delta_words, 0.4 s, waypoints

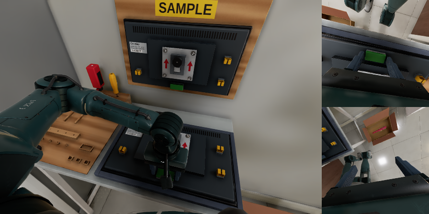R 409 212 35, 0 100 0, 91 0 -41, 110. L 14 471 223, 0 100 -1, -97 0 25, 65. Base. Head 24 41. Camera 529, 0 66 75, 100 0 0

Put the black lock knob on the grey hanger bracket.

R right 0 L left 20 up 30 away 6 ccw 1 close 19
